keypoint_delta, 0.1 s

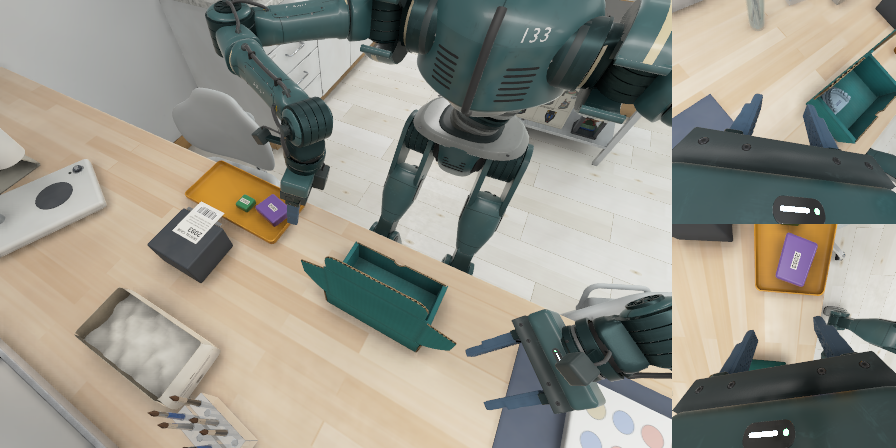R -99 519 400, -20 98 5, 25 0 97, 79. L 188 515 72, -69 71 -10, -16 -1 99, 58. Base. Camera 646, -4 83 55, 100 5 0

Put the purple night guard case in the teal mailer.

R473502518486500512517500502
